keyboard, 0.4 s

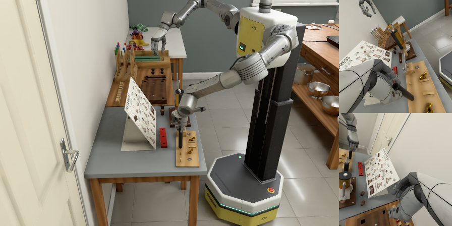R -68 635 1841, 0 100 0, -69 0 -73, 35, tips 14 25 134, 26 76 136, 7 76 136, -11 44 72. L 55 865 1292, 0 100 0, 37 0 -93, 14, tips 16 -35 134, 26 -66 135, 7 -65 135, -11 -44 66. Base. Camera 1007, 0 51 86, 100 0 0

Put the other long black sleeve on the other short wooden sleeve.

L> a33 r39 w47 e4 x14 thumb 0 -5 -1 index -1 2 0 middle 0 2 -1 ring 0 -1 -5
